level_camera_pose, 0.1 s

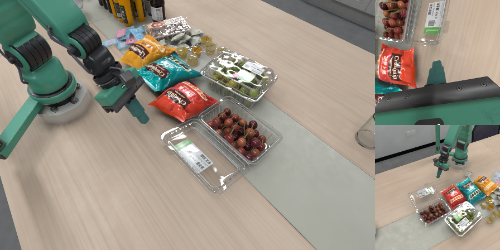R -123 458 358, 42 88 -21, -45 0 -89, 0. Camera 575, -1 81 59, 100 2 0
R469615340542588479455500411000

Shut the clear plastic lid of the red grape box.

R470616339542588479455500411000
